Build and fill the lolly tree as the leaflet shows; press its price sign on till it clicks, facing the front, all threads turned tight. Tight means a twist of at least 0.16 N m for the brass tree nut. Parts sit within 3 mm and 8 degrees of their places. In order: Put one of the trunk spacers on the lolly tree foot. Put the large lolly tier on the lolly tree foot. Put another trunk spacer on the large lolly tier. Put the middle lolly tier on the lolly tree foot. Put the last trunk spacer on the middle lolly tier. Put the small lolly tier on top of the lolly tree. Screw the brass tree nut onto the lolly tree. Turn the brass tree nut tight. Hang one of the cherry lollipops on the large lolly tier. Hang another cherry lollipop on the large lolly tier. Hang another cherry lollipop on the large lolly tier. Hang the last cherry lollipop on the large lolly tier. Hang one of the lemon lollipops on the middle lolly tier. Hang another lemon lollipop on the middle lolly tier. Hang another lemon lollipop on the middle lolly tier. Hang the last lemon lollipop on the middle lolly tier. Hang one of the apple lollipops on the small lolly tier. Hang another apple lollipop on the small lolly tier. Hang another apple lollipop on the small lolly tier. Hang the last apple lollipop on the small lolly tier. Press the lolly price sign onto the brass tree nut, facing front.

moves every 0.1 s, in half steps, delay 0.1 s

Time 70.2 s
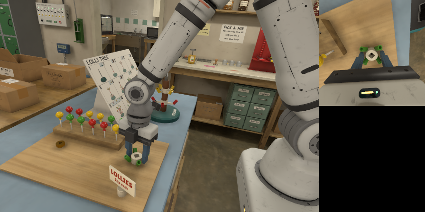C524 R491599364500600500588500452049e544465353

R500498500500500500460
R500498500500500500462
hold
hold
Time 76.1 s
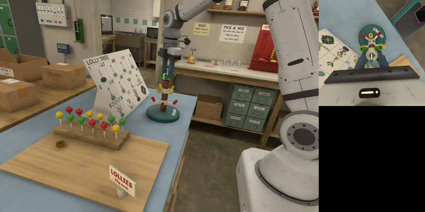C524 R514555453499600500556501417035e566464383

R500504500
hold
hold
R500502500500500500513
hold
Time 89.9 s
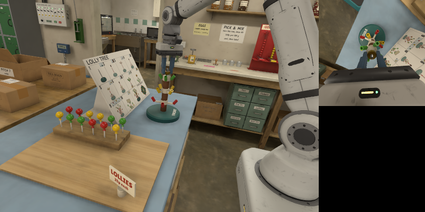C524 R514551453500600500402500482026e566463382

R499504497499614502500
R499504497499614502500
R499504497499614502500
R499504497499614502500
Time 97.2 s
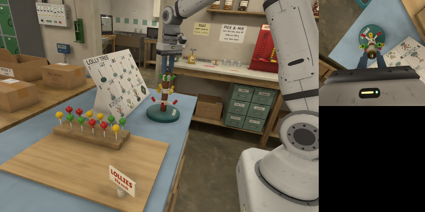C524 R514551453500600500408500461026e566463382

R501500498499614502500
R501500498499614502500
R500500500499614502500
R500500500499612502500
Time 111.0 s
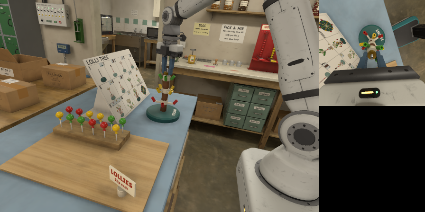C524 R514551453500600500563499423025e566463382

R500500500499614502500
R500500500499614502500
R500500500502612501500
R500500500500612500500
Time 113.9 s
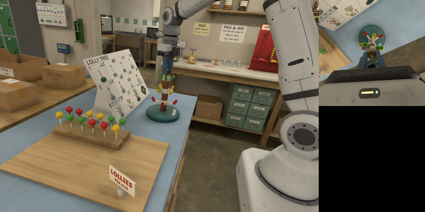C524 R514552453500600500564500577026e566463382

hold
R500498500500490500500
R500494500500476500500
R500492500500450500500
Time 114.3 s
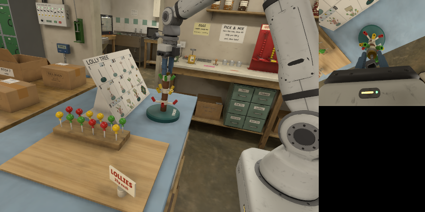C524 R514552453500600500561500579033e566463382

R500494500500418500500
R500498500500396500500
R500500500500388500500
R500500500500386500500
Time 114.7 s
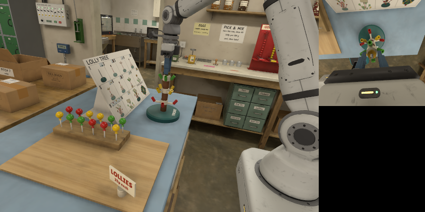C524 R514551453500600500508500600033e566463382

R500500500500386500500
R500500500500386500500
R500500500501386498500
R500498500501386498500
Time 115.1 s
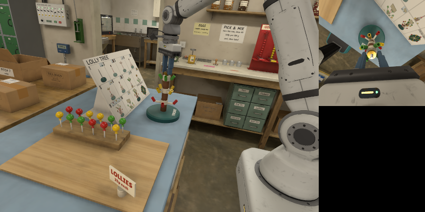C524 R514551453500600500443500582033e566463382

R500498500500386500500
R500500500500386500500
R502500501500386500500
R500500500501384498500
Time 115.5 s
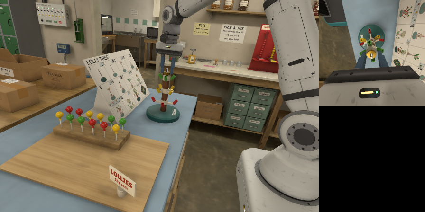C524 R514551453500600500400500508033e566463382

R500500500501386498500
R500500500500386500500
R501500498500386500500
R500500500500386500500
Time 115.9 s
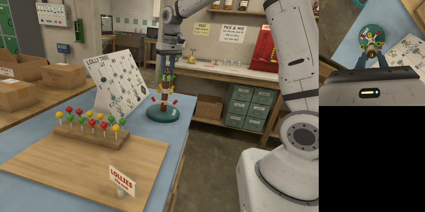C524 R514551453500600500424500435033e566463382

R500500500501386498500
R500500500501386498500
R500498500501386498500
R500498500500386500500
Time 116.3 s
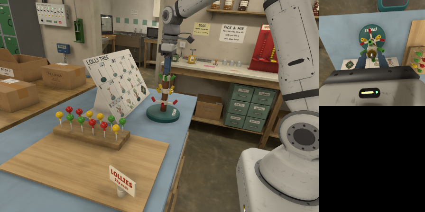C524 R514551453500600500493500400033e566463382

R500500500500386500500
R502500501500386500500
R500500500501386498500
R500500500501386498500
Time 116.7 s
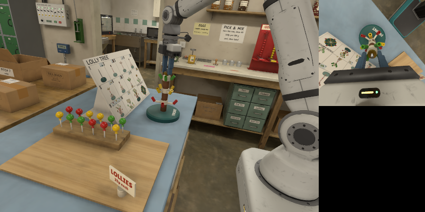C524 R514551453500600500566500425033e566463382

R500500500500386500500
R500500500500386500500
R501498498500386500500
R501502498500400500500
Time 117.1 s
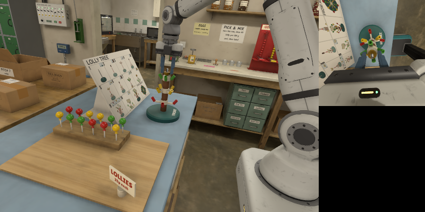C524 R514551453500600500600500493033e566463382

R500506500500428500500
R502506501500458500500
R500504500500482500500
hold
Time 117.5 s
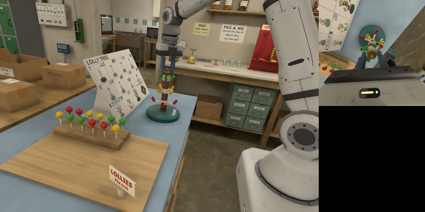C524 R514552453500600500593500536033e566463382

hold
R500500500500500500467
hold
hold
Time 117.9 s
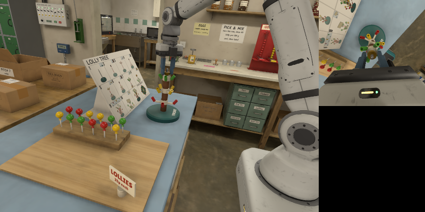C524 R514552453500600500592500538027e566463382

hold
hold
hold
R500500500500518500500
R500500500500550500500
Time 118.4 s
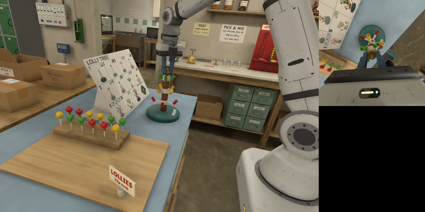C524 R514552453500600500593500538025e566463382

R500500500500582500500
R500500500500600500500
R500500500500608500500
R500500500500612500500
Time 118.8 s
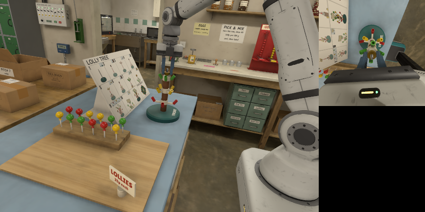C524 R514552453500600500598500482025e566463382

R500500500500612500500
R500500500499612502500
R498500499499612502500
R498500499500612500500
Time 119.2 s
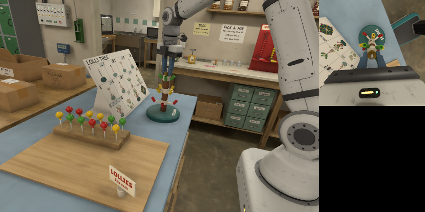C524 R514552453500600500558500418025e566463382

R498500499500612500500
R498500499502612501500
R498500499502612501500
R500500500499612502500
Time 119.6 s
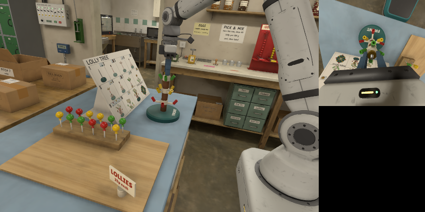C524 R514552453500600500485500401025e566463382

R500500500499614502500
R500500500500614500500
R500500500500612500500
R500500500502612501500
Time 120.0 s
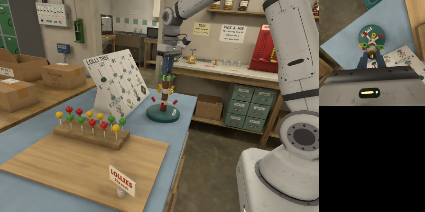C524 R514552453500600500420500441025e566463382

R500500500502612501500
R500500500499612502500
R500500500499612502500
R500500500500612500500
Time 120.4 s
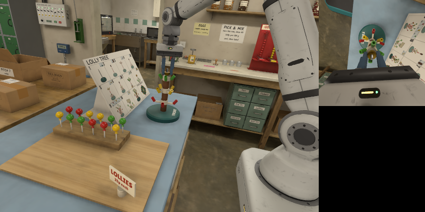C524 R514552453500600500401500513025e566463382

R500500500500612500500
R500500500501612503500
R500500500502612501500
R500500500500614500500
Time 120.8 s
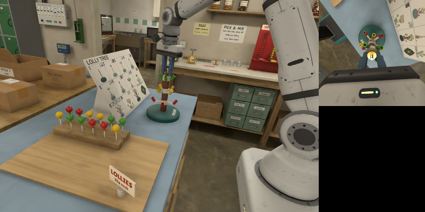C524 R514552453500600500438500578026e566463382

R500500500500606500500
R500500500501592503500
R500498500501564503500
R500498500500534500500
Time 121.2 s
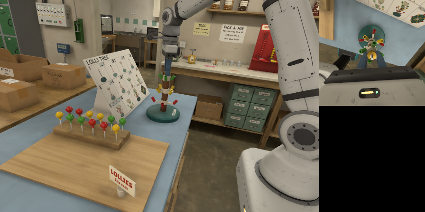C524 R514552453500600500494500600026e566463382

hold
hold
hold
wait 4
R500498500500530500500
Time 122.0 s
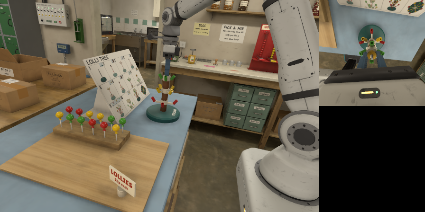C524 R514552453500600500509500600026e566463382

R500498500500554500500
R500498500500546500500
R500498500500520500500
hold
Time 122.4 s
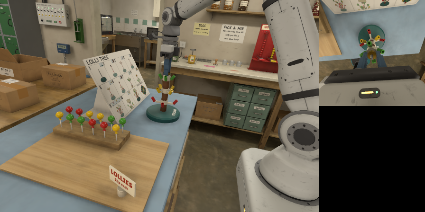C524 R514552453500600500534500594026e566463382

hold
R500498500500500500510
R500498500500500500508
hold
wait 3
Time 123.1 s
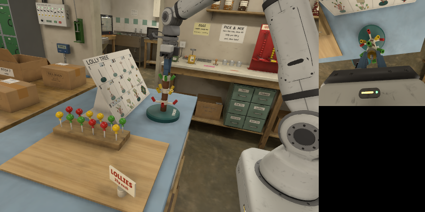C524 R514552453500600500534500594034e566463382

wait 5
R501502498
hold
hold
hold
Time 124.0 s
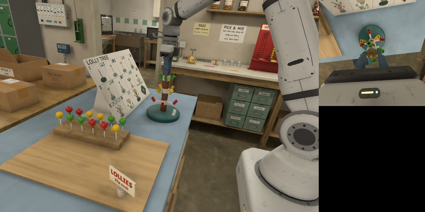C524 R514552453500600500534500594033e566463382

R502494501500486500500
R502490501500466500500
R500492500500444500500
R500496500500428500500
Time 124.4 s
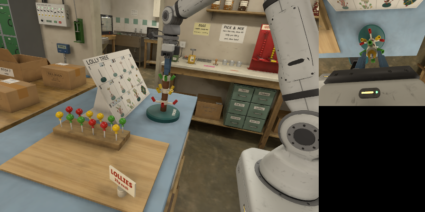C524 R514551453500600500514500599033e566463382

R500500500500418500500
R500500500500416500500
R500500500500416500500
R500500500500420500500
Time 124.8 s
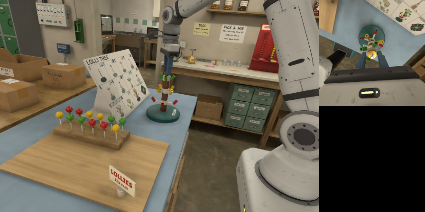C524 R514551453500600500458500591033e566463382

R500504500500432500500
R500508500500450500500
R500508500500474500500
R500504500500490500500
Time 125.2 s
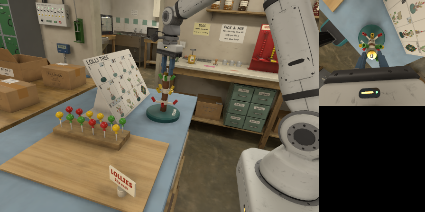C524 R514552453500600500429500570033e566463382

hold
R500498500500500500467
hold
R500500500
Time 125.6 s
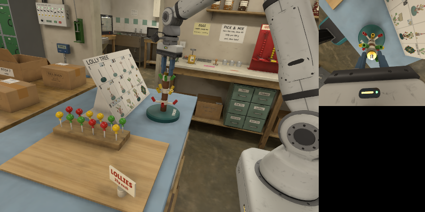C524 R514552453500600500428500569033e566463382

hold
R500500500
hold
R500500500500506500500
R500500500500534500500
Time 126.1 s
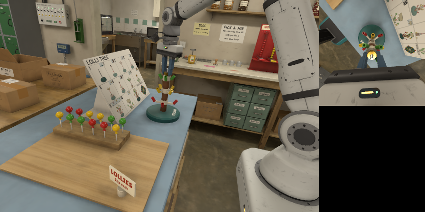C524 R514552453500600500428500569026e566463382

R500500500500566500500
R500500500500584500500
R500500500500586500500
R500500500499578502500
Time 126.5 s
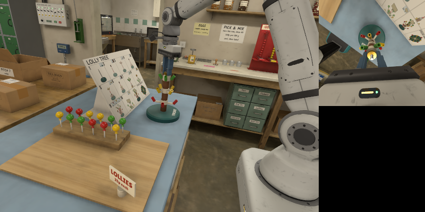C524 R514552453501600500464500593027e566463382

R500500500499564502500
R502500501502538501500
hold
R500500500
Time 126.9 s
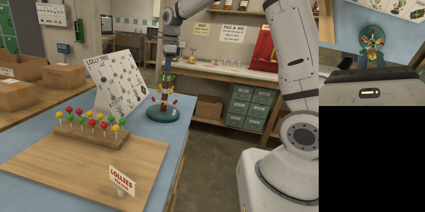C524 R514552453500600500499500600026e566463382

hold
hold
R500500500500502500510
R500500500500502500507
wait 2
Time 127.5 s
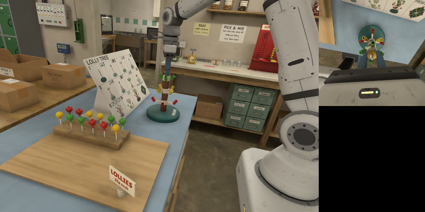C524 R514552453500600500500500600032e566463382

hold
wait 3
R500490500
R500478500
R499458497
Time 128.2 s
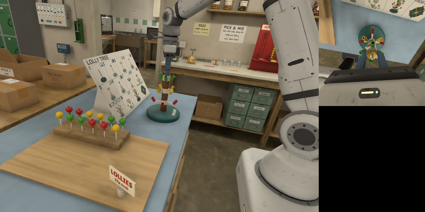C524 R514551453500600500500500600033e566463382

R494444493
R484438479
R471442463
R457460445498496499500
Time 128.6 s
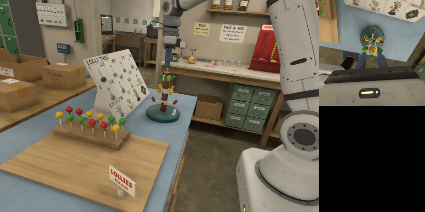C524 R512540450500600500500500600033e567461378

R447480433496494500500
R442504429494492500500
R440518426494490500500
R442532427493486502500
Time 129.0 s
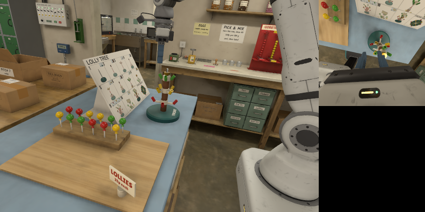C524 R503537439500600498497502600033e566460374

R444538427493486502503
R445542432493486502500
R445546432493488502500
R446550434493488502500
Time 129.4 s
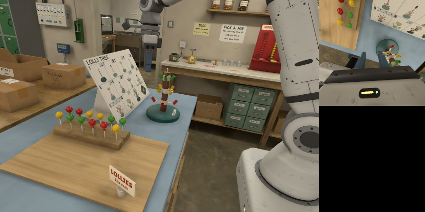C524 R492544425500600494487506599036e560461371

R448552435491488501500
R447554437490486503500
R447556437492486503500
R449554438492486503500
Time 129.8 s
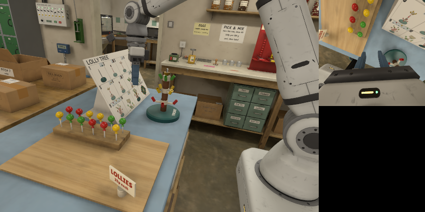C524 R479556410500599488477512597036e551465370

R449554438493488502500
R448554440495490502500
R450552440495492502500
R454546446497494503500
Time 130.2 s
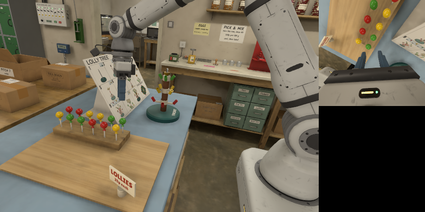C524 R469567398500599484469515594036e542470369

R460538455
R467532464
R475524469
R482516480
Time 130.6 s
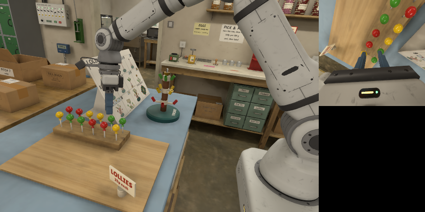C524 R461574389500599483468516593036e536474367

R490510488
hold
R501502498
hold
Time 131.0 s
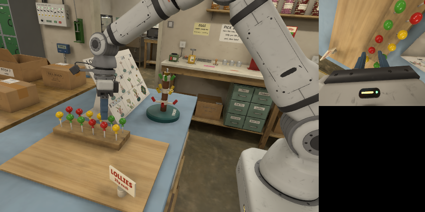C524 R460576387499599483468516593036e535474366

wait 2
R501510498
R500524496
R500538494
R500542494
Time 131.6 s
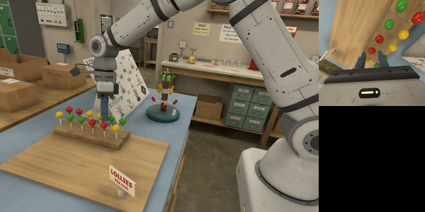C524 R460579386500599483468516593036e534476367

R500536494
R500526494
R500512496
R501504498
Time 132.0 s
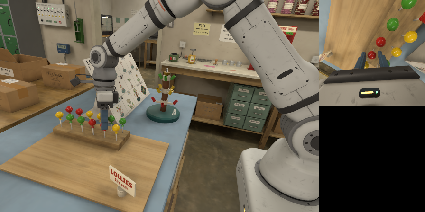C524 R460586385500599483468516593036e532477367

hold
R500500500500500500464
hold
hold
hold
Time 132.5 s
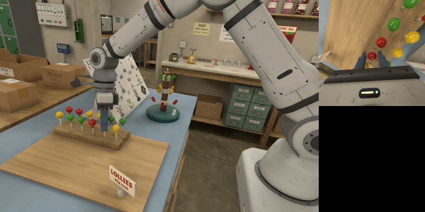C524 R459586385499599483468516593030e532478367

hold
hold
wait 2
R502490501
R499480502
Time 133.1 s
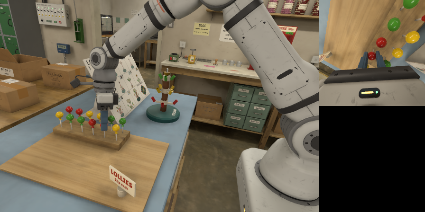C524 R460586385500599483468516593023e532477367

R499462502
R501446503
R506430507500498500500
R513422511500496500500
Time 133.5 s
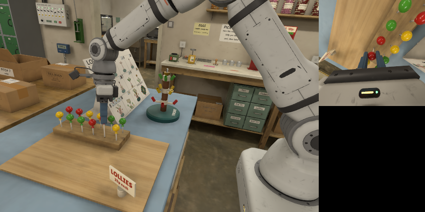C524 R460576386499599483467516593023e536474366

R527420519500492504500
R541422526502488507500
R560432534504482512500
R570446540505476515500
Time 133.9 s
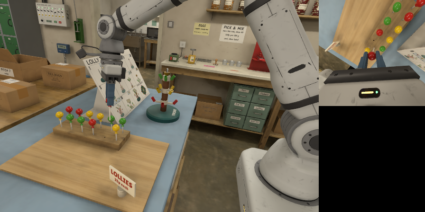C524 R467561391496599484459513590023e547466364

R577462546506474517500
R580472550506474517500
R581482552506474517500
R583490553508474518500
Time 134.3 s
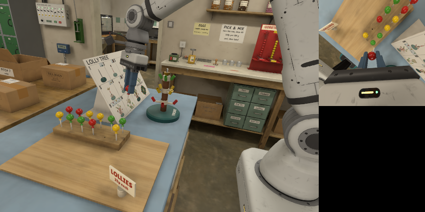C524 R483555400486598486442503582023e562458363

R582496555510474519500
R582500555511474517500
R581504557511474517500
R581508557511474515500
